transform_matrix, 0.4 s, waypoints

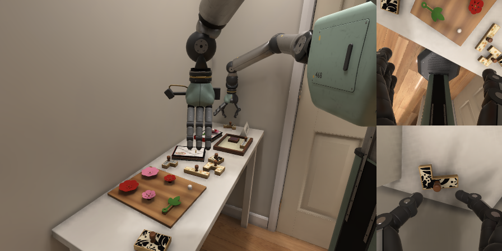R 290 -738 89, -1 0 -100, 100 -3 -1, 47, tips 0 -33 145, 23 102 129, 0 32 146, -23 102 129. L 484 34 250, 0 0 -100, 0 -100 0, 126, tips 0 76 145, 23 -74 147, 0 -74 147, -23 -74 147. Base. Camera 479 589 462, 6 -94 -32, -100 -7 0
right matrix: 0.031 0.999 -0.013 0.290 1.000 -0.031 0.004 -0.738 0.004 -0.014 -1.000 0.089; gripper: 0.047; thumb: 0.000 -0.033 0.145; index: 0.023 0.102 0.129; middle: 0.000 0.032 0.146; ring: -0.023 0.102 0.129
left matrix: 1.000 0.000 -0.002 0.484 0.000 -1.000 0.002 0.034 -0.002 -0.002 -1.000 0.250; gripper: 0.126; thumb: 0.000 0.076 0.145; index: 0.023 -0.074 0.147; middle: 0.000 -0.074 0.147; ring: -0.023 -0.074 0.147
base: 0.000 0.000 0.000

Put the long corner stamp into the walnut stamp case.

right matrix: 0.026 1.000 -0.014 0.290 1.000 -0.026 -0.001 -0.738 -0.001 -0.014 -1.000 0.086; index: 0.023 0.103 0.129
left matrix: 1.000 0.000 -0.003 0.484 0.000 -1.000 0.002 0.034 -0.003 -0.002 -1.000 0.251
base: 0.000 0.000 0.001
